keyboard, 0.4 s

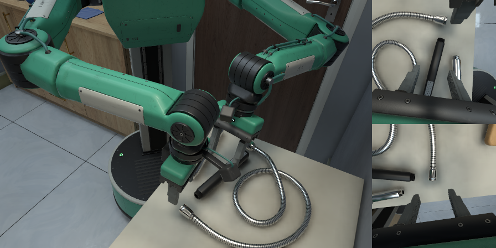R -6 506 373, -10 99 8, -48 2 -88, 55. L 93 509 467, -21 95 -23, -76 -1 65, 55. Camera 605, 1 66 75, 100 -1 0

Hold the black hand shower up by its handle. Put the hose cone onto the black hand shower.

R> d8 f25 s3 e11 j1 L> a9 f22 s7 k2 e5 j1
